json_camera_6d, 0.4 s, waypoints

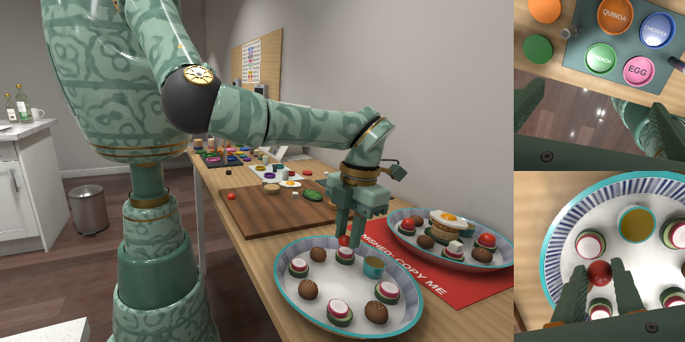R 181 131 513, -4 94 33, 46 31 -83, 26. L -233 -243 1228, -2 95 32, 44 29 -85, 110. Base. Camera 357, 2 -95 -32
{"right": {"position": [0.181, 0.131, 0.513], "rotation": [0.886, -0.119, 0.448, 0.462, 0.307, -0.832], "gripper": 0.026}, "left": {"position": [-0.233, -0.243, 1.228], "rotation": [0.898, -0.125, 0.423, 0.440, 0.294, -0.848], "gripper": 0.110}, "base": [0.000, 0.000, 0.000]}

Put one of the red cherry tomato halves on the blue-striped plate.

{"right": {"position": [0.231, 0.165, 0.439], "rotation": [0.887, -0.122, 0.446, 0.462, 0.297, -0.836], "gripper": 0.023}, "left": {"position": [-0.233, -0.243, 1.228], "rotation": [0.898, -0.124, 0.423, 0.440, 0.294, -0.848], "gripper": 0.110}, "base": [0.000, 0.000, 0.000]}
